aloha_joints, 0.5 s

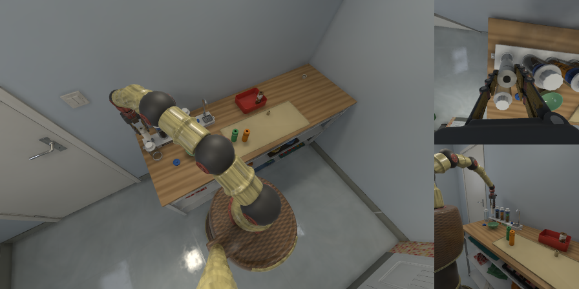R joints -23 56 16 51 0 57 -167, 759 307 197, 0 0 -100, 16 -99 0, 39. Torso joints 402. Base. Camera 41 167 1054, 41 -23 -88, -48 -88 1
[-0.397, 0.976, 0.277, 0.888, 0.002, 0.997, -2.909, 0.30, 0.402, 0.000, 0.000, 0.000]

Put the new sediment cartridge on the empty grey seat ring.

[-0.394, 0.997, 0.274, 0.871, -0.001, 0.987, -2.901, 0.00, 0.402, 0.000, 0.000, 0.000]
